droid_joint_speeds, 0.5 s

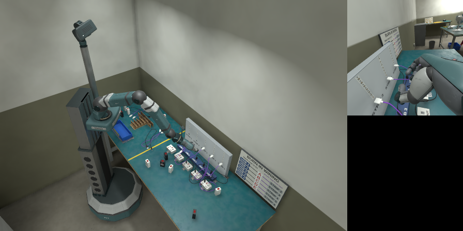R joints 8 62 86 -26 62, 791 -67 222, 60 45 -66, 60 -80 0, 19, tips 17 23 106, 17 71 108, 7 43 74. Torso joints 819. Base. Camera 776 -1353 1617, -10 76 -65, 99 14 1

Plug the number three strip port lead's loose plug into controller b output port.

[-0.17, 0.36, -0.49, 0.15, -0.01, 0.80, 0.000, 0.000, 0.000, 0.000, 0.000, 0.000, 0.000, 0.000, 0.000, 0.000, 0.000, 0.000, 0.000]
